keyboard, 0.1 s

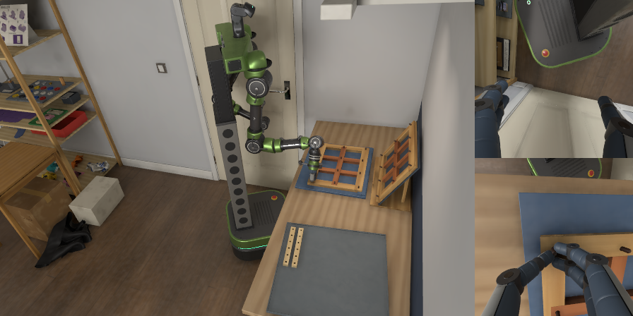R 252 1374 1546, -4 99 14, 29 -13 95, 0, tips 0 -8 145, 12 9 147, -12 3 145. L -40 1521 2088, 7 100 -2, -96 7 27, 126, tips 0 75 145, 12 -74 147, -12 -74 147. Base. Camera 2205, -8 60 80, 99 13 0

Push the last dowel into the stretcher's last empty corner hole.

R> thumb 0 -2 0 index 0 3 1 middle 0 2 0
